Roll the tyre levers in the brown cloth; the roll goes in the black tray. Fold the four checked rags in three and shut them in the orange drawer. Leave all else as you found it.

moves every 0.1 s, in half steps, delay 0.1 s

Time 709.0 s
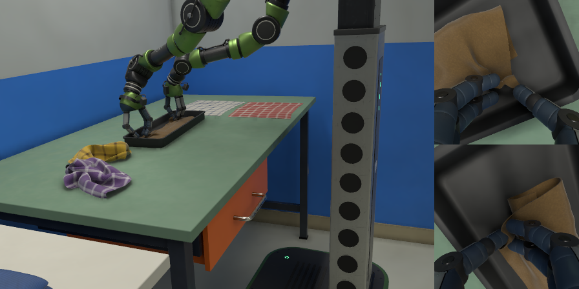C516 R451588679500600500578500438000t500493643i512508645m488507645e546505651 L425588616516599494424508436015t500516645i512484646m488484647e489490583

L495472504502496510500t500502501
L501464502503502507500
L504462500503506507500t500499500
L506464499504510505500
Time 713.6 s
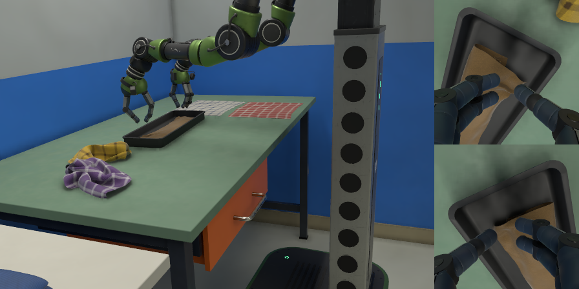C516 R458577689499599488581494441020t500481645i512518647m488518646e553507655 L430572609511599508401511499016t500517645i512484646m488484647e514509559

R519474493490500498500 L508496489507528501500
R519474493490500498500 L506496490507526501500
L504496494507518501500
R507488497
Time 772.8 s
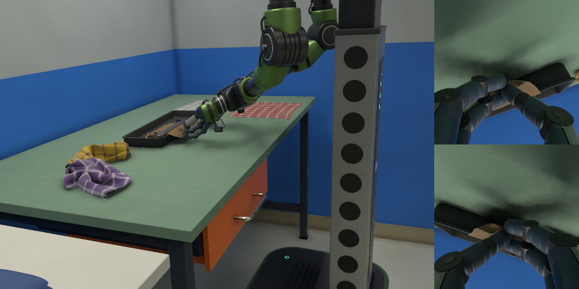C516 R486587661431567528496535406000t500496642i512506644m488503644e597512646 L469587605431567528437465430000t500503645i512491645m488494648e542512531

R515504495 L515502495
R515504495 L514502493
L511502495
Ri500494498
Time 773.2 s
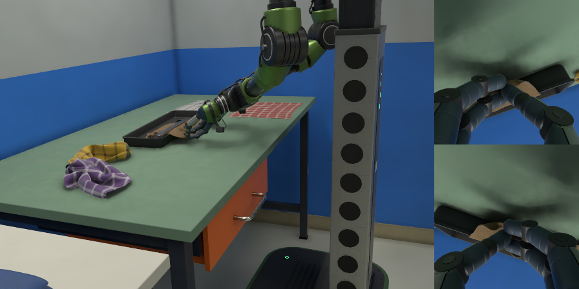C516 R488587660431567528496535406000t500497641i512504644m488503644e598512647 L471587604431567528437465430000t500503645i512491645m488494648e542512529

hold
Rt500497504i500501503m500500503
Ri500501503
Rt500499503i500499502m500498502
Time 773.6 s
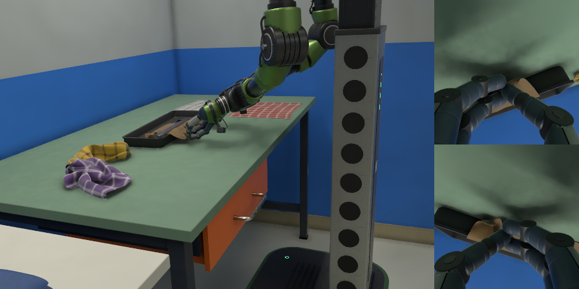C516 R489587660431567528496535406000t500495644i512505646m488504646e598512647 L471587604431567528437465430000t500503645i512491645m488494648e542512529

Rt500503501i500496500m500496500
R504500498t500494501i500506500m500507500 L504500498t500488494i500505498m500514494
R509500496t500486500i500514499m500513499 L509500496t500496497i500501499m500506496
R516500492i500514500m500513499 L516500492t500509500i500494501m500494498
R523500492i500510500m500510500 L522500490t500516501i500490502m500487499
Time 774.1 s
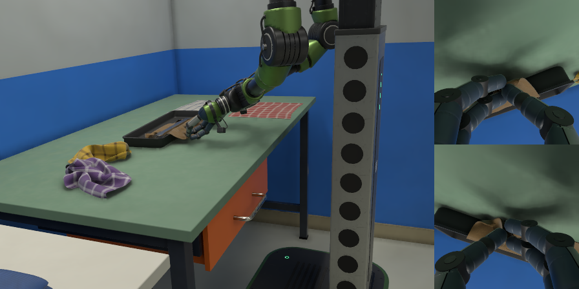C516 R489587660431567528496535406003t500489646i512509647m488509647e598512647 L471587604431567528437465430000t500503645i512491645m488494648e542512529

R524498491m500506500 L524498491t500518502m500486500
R524498489 L524498491t500511501m500491501
R524496489t500499500 L524496491t500504500
R522492490 L522492490
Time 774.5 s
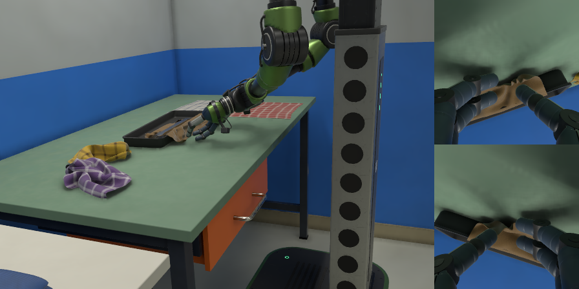C516 R493587659431567528496535406021t500480646i512519647m488518647e601512649 L475587602431567528437465430022t500520646i512482647m488481647e541512527

R521488492 L520488491t500499500
R517482494 L516482492
R513480494 L514480496
R509476496 L508476498
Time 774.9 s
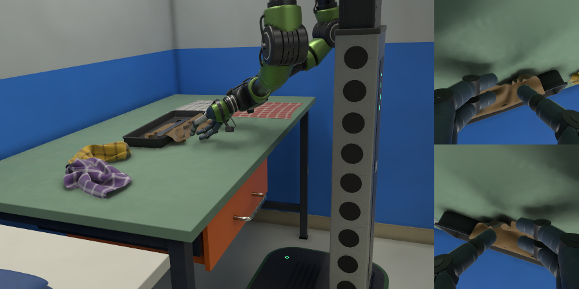C516 R496585657431567528496535406022t500480646i512519647m488519647e604511651 L478585601431567528437465430022t500520646i512481647m488481647e541511523

R504474498 L505476497
R502474499 L502474499
R502474499 L502474499
R502474499 L502474499
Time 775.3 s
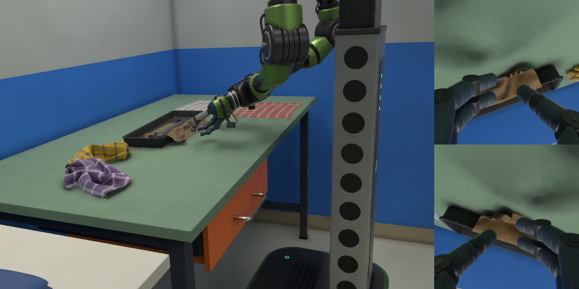C516 R497581657431567528496535406022t500480646i512519647m488519647e606510652 L479581601432567528437465430022t500520646i512481647m488481647e541511521

R502476499 L502474499
R502474499 L502476499
R502478499 L502476499
R502484499
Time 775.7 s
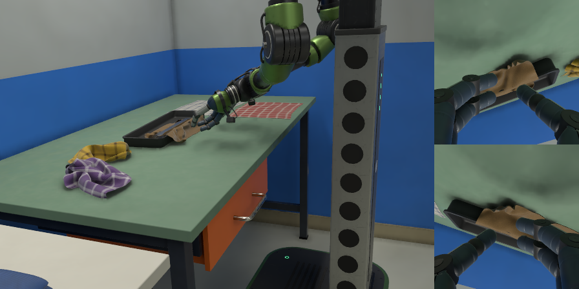C516 R497578657431567528496535406022t500480646i512519647m488519647e608510652 L479578601432567528437465430022t500520646i512481647m488481647e541510520

hold
hold
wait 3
R498498501501498497500t500505500i500495500m500495500 L498498501497502499500t500495500i500505500m500505500
R496496500502498495500 L495496503496502497500
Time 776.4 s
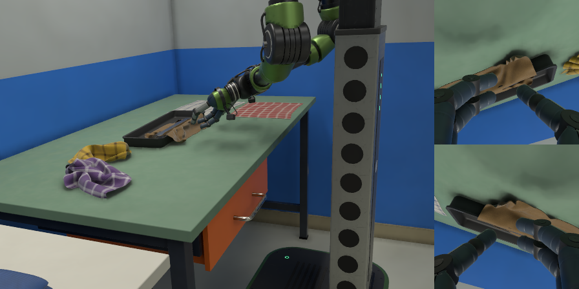C516 R497576657431567528496535406022t500480646i512519647m488519647e608510652 L479576600431567528437465430022t500520646i512481647m488481647e541510519

R487494501502494490500t500505500i500495500m500495500 L487494506491506495500t500495500i500505500m500506500
R479492503502492486500t500505500i500495500m500495500 L483492510487508491500t500495500i500505500m500506500
R472488506503488479500t500505500i500495500m500495500 L474488515482512486500t500499500i500501500m500501500
R467486509505486473500t500504498i500497499m500497499 L468486517479516483500t500495498i500504498m500504498
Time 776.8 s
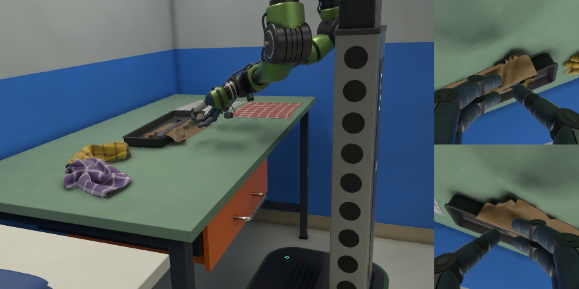C516 R495575657433570526500536407011t500486646i512513647m488513647e608510651 L478575601434570527434464434010t500514646i512487647m488487647e542510520

R460482510505482469500t500502500i500498500m500498500 L462484518476518482500t500497500i500503500m500502500
R459482511504480467500t500505498i500496499m500497499 L460482519475520481500t500495498i500504499m500504499
R458480509504478467500t500508497i500494498m500494498 L458482520475522481500t500491496i500507497m500507497
R456480510503478468500t500501500i500499500m500499500 L459482521475522481500t500501500i500499500m500499500
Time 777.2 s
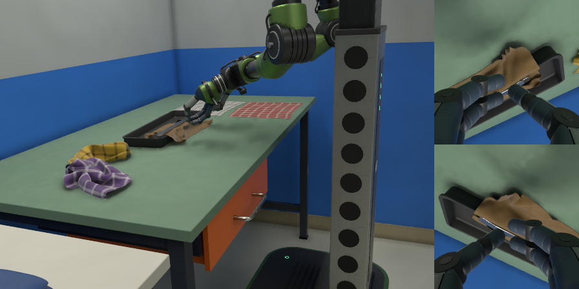C516 R490574658444579523515537408002t500490645i512510646m488510646e604511648 L472574604444580523425463445003t500510645i512490646m488490646e545511523

R458482509503478470500t500496502i500502501m500502501 L459482521475522481500t500499500i500501500m500501500
R456484510502476471500 L459482521477524480500t500497499i500503499m500503499
R458488509502476471500 L459488521478524482500t500493497i500505498m500506498
R457492507502474471500 L460492523480526481500t500504503i500498502m500497502
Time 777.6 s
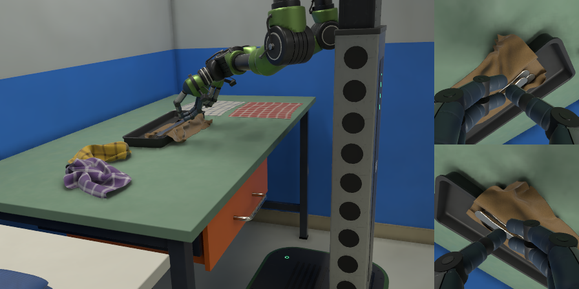C516 R483571660456588518533534412001t500490645i512509646m488509646e597512645 L466571608457588518415466460000t500506643i512493645m488493645e545512530

R459498506502472472500 L461498525481528483500t500506503m500496502
R455502503503470474500 L459502526481530483500
R457506503502470477500 L461506525482530484500
R457508503501468478500 L461508525483530484500i500499500
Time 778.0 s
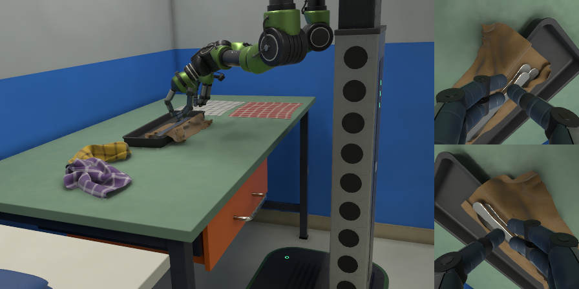C516 R475571661470595512553527420003t500489645i512509646m488510646e585513643 L458571612470595512406473480001t500510645i512491647m488491646e540513539

R457508503500468476500 L462508527483532484500
R457506503498468477500 L462506527485532483500
R455506503498468477500 L462506527485532483500
R457506503497468479500 L462508527487532482500
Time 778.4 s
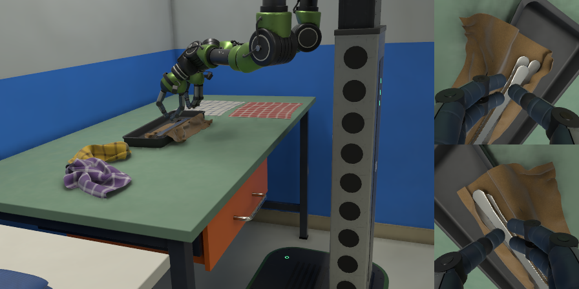C516 R468573661482598508570519431003t500489645i512509646m488510646e575513643 L452573616482598508402482499002t500510645i512491647m488491646e534513547

R455508503497468479500 L462508527490532483500
R454510502495468480500 L460512528490532483500
R451522503492470479500 L458520529491530482500
R448532502493472481500 L457530531491528482500
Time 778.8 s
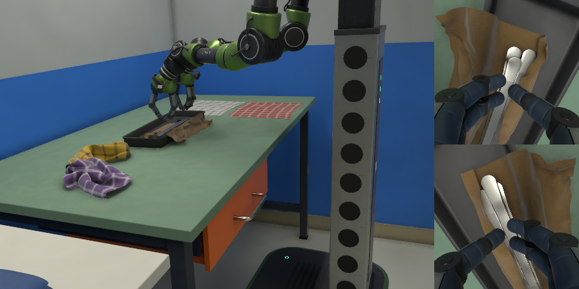C516 R461574662491600504581509442003t500489645i512509646m488510646e566512644 L446574620491600504402491516002t500510645i512491647m488491646e528512553

R451538503493476486500 L460536528493524486500
R459538502495482489500 L467536524497518488500
R472530502497488493500 L477530517498512492500
R482520500497494495500 L485520511499508494500
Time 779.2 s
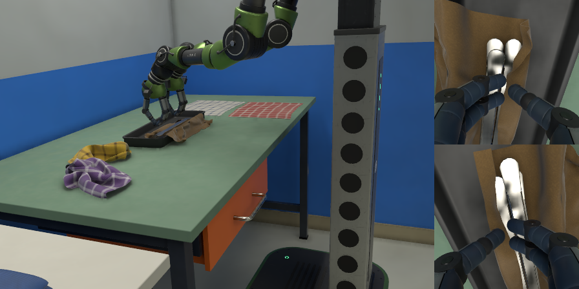C516 R453580662501600500589499454003t500489645i512509646m488510646e553508646 L440580625501600500405501530002t500510645i512491647m488491646e518510561

R491510500 L494510505
hold
hold
hold
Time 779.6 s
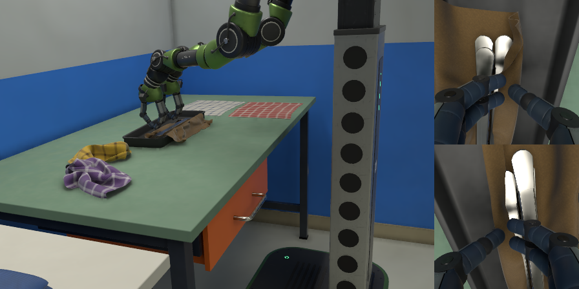C516 R451583662503600499590496457003t500489645i512509646m488510646e549506647 L438583627504600499406504533002t500510645i512491647m488491646e515508564

hold
Rt500505500i500495500m500495500 Lt500495500i500505500m500505500
R502500499 L502500499
R502502499m500495500 L502502499t500498500i500502500m500502500
R504504498t500503499i500498499m500498499 L502504499t500497499i500503499m500503499
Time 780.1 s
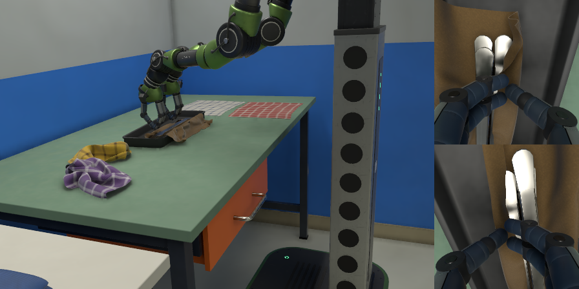C516 R451583662503600498590496457000t500493646i512506647m488506647e548506647 L438583627504600499406504533000t500506645i512494647m488494647e515508564

R504506498t500506497i500496498m500496498 L502506499t500495498i500505498m500504498
R504510498501498502500i500496498 L502510499
R504512498t500503499i500498499m500498499 L502512499501500502500t500498499i500502499m500502499
R502512499m500498500 L502512499
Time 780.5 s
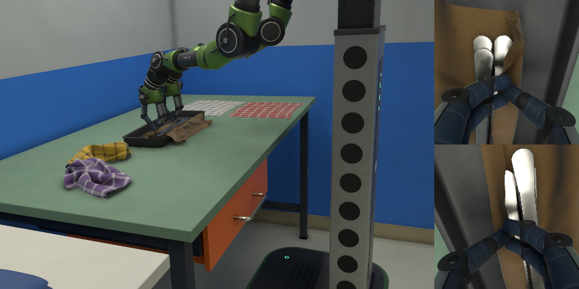C516 R451585662503600499590497457000t500495645i512504646m488505646e549506647 L438585627504600499406504533000t500505645i512496646m488496646e515508564

R502512499 L502512499
R498510501 L500510500t500497499i500503499m500502499
R496508502m500498499 L496508502t500496498m500503499
R491504504 L493506503
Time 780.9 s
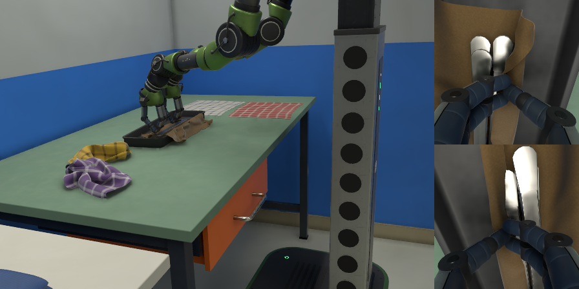C516 R451587662503600499591497458000t500495645i512504646m488505647e548506647 L437586627503600500406503533000t500505645i512496646m488496646e514508564

R491504504t500504498i500496499m500497498 L491504504
R491504504 L491504504
R492506502 L492506502
R494506501 L494506501
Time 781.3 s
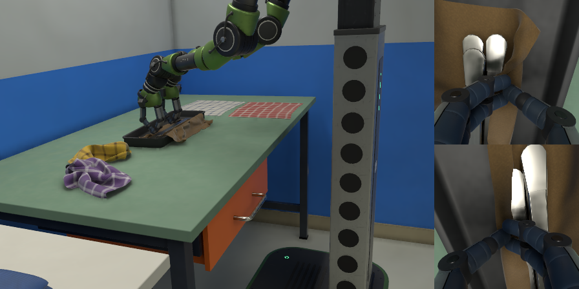C516 R449588663503600499591497458000t500496645i512504646m488504646e545505647 L436588627503600500406503533000t500505644i512496646m488496646e512507566

R496504502m500497499
R498504501 L498504501
hold
R500500500
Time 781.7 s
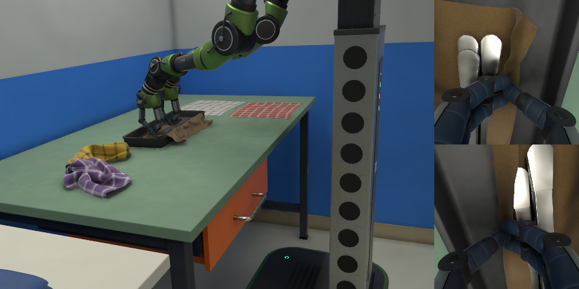C516 R448589663503600499591497458000t500496645i512504646m488504646e544504648 L435588628503600500406503533000t500505644i512496646m488496646e512507567

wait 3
R502502499 L502500499
R502504499 L502502499
R502504499
R502506499
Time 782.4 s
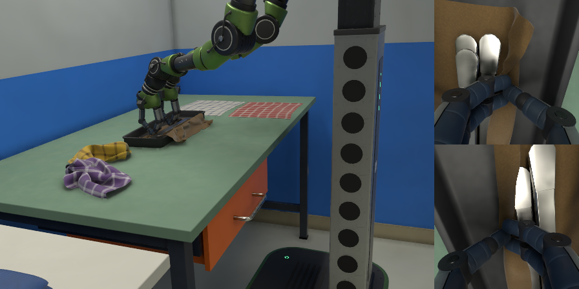C516 R448589663503600499591497458000t500496645i512504646m488504646e544504648 L435589628503600500406503533000t500505644i512496646m488496646e511506567

L504502498
hold
hold
R504502500
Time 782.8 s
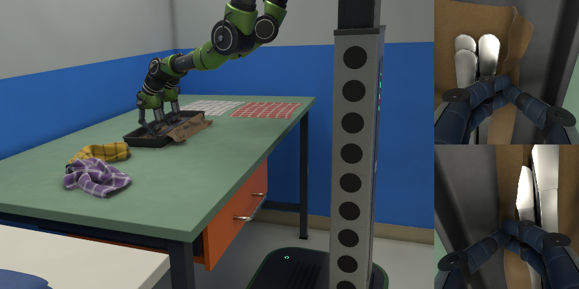C516 R448590663503600499591497458000t500495645i512503646m488504646e543504648 L435589628503600500406503533000t500505644i512497646m488496646e511506567

L502500499
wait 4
R508502498t500499499i500502500m500502500 L505498497t500501500i500499500m500499500
R512502497t500491501i500510501m500510501 L511498495t500508500i500492500m500492500
R515502495t500486501i500515501m500515501 L513500494t500512501i500487501m500487501
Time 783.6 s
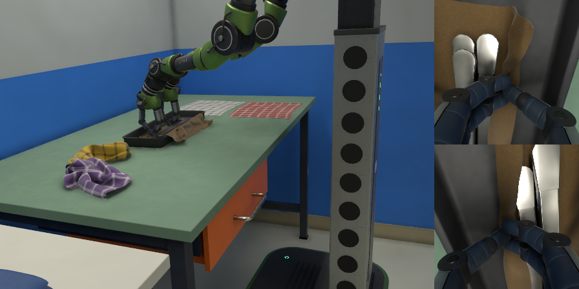C516 R448590663502600499591497458000t500495645i512503646m488504646e543504648 L435589628503600500406503533000t500505645i512496646m488496646e511506567

R517500494t500486501i500516501m500515501 L514500493t500511501i500486501m500487501
R514500493t500488500i500515501m500513501 L514498496i500488501m500488501
R513500494t500491501i500512501m500509501 L512498497i500490501m500491501
R511500495t500493501i500509501m500506501 L509500496
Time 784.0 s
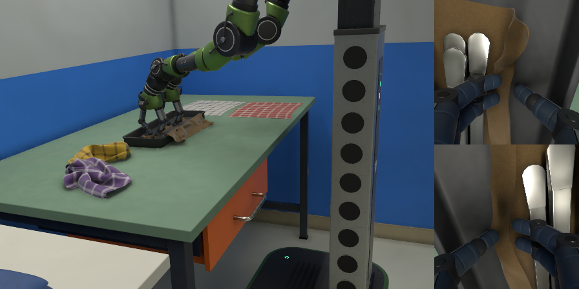C516 R450590662503600499591497458018t500482645i512516646m488518646e546505647 L437589627503600500406503533015t500517646i512485646m488484646e513507565

Rt500499500 L507500497i500495501m500496501
R510502498t500502500
R510502498t500503500 L504502498i500498501m500499501
Ri500504502m500501500
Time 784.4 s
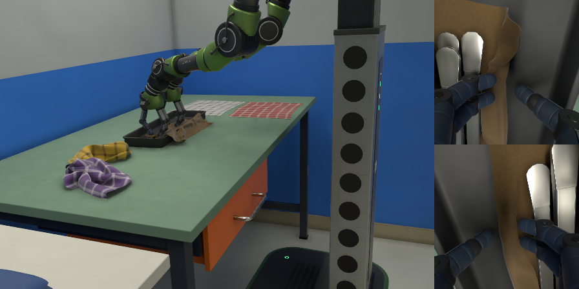C516 R451590662503600499591497458027t500478645i512521646m488522647e547505647 L438589626503600500406503533021t500518646i512480646m488480647e514508565

Rt500502500m500500501 Li500499501m500501501
Rm500499500 Li500500501m500501500
Ri500503502m500499500 Lm500502500
R504502498m500499500 Li500501500
Rm500498500 Lm500502500
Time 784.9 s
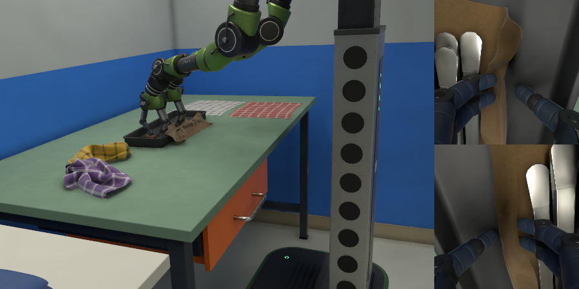C516 R451590662503600499591497458023t500480645i512520647m488521647e547506647 L438590626503600500406503533020t500518646i512481647m488481647e514508565

Li500501500
Li500501500m500502499
Ri500503501m500499500 L504500498t500495500i500506500m500506500
L508500498m500506500
L512500497t500495500i500506500m500506500
L514500496t500495500i500506500m500506500
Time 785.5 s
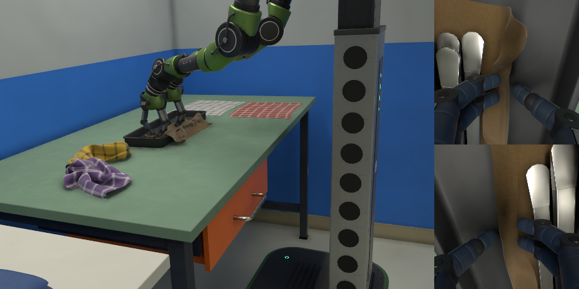C516 R451590662503600499591497458022t500480645i512520647m488519647e547506647 L438590626503600499406503533011t500514646i512486647m488486647e514508565

L511500495t500495500i500505500m500506500
L511500495t500495500i500505500m500506500
L509500496t500495500i500505500m500506500
Ri500502500 L507502497t500494500i500505500m500506500
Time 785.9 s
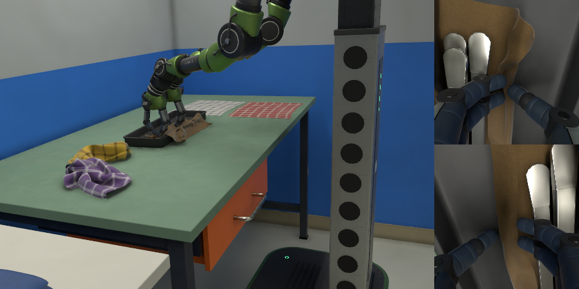C516 R451590662503600499591497458022t500480645i512520647m488519647e547506647 L440590626503600500406503533000t500509646i512492647m488492647e516508564

L505504497t500493499i500505500m500507499
Rt500499500 Lt500498499i500506500m500504499
Lt500491496i500506498m500507497
Lt500485493i500510495m500512495
Lt500480490i500513493m500515493
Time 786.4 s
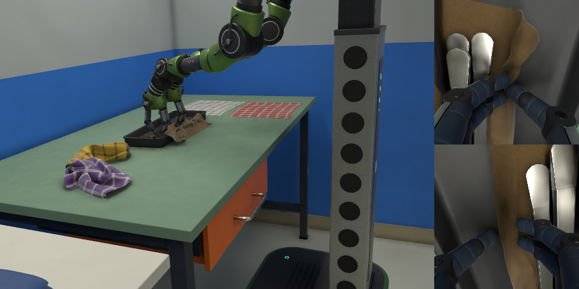C516 R451590662503600499591497458022t500480645i512519646m488519647e547506647 L441589625503600500406503533000t500508647i512496648m488495648e516509563

hold
L504504498
Ri500502501
hold
L501504497
Rt500500501 L499502498
L496502500
L494502501
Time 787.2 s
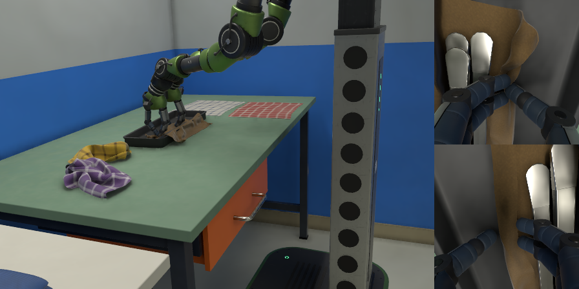C516 R451590662503600499591497458022t500480646i512519647m488519647e547506647 L440589626503600500406503533000t500507646i512496647m488496647e516509563

L492504502
Rt500499500 L490502502
L491502504
L491502504
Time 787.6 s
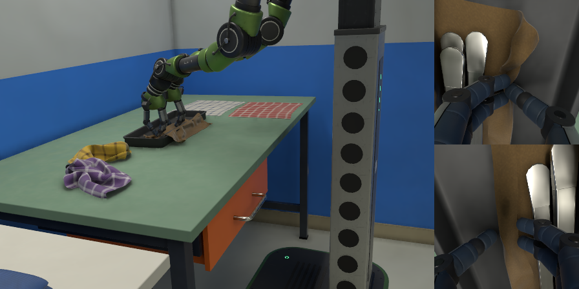C516 R451590662502600499591497458022t500480646i512519647m488519647e547506647 L439589626503600500406503533000t500507646i512496647m488496647e515508564

Ri500501500 L489502505
L488502503
L488502503
L488502503
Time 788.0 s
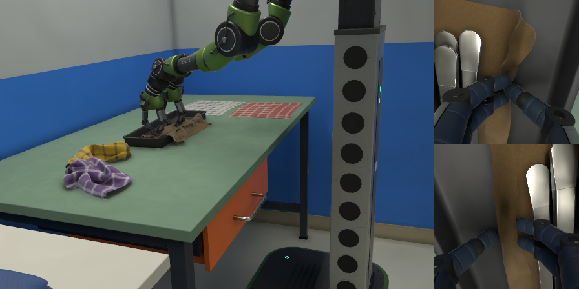C516 R451590662502600499591497458022t500480646i512519647m488519647e547506647 L437589627503600500406503533000t500507646i512495647m488496647e513507565

L488502503
L489502505
L489502505
L488502503
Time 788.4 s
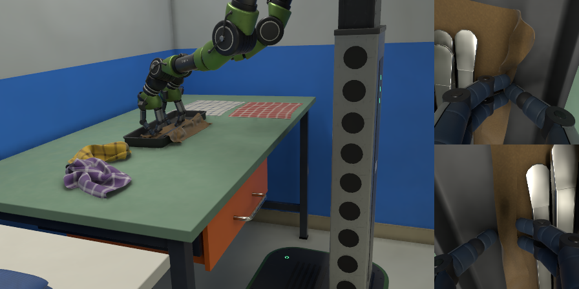C516 R451590662502600499591497458022t500480646i512519646m488519647e547506647 L435589628503600500406503533000t500507646i512495647m488496647e511506567

L488500503
L490502502
Rt500499500i500503501 L492502502
L494500501
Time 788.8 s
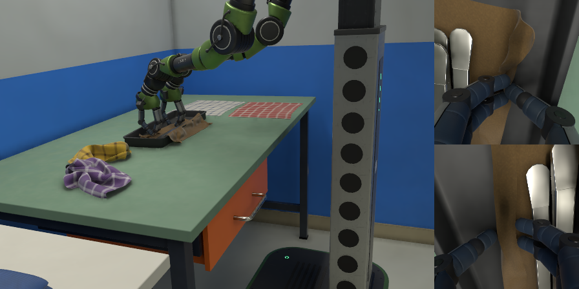C516 R451590662502600499591497458022t500480646i512518646m488519647e547506647 L434589628503600500406503533000t500507646i512495647m488496647e510506568

hold
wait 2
R502496499
R502492499i500504501
R502490499
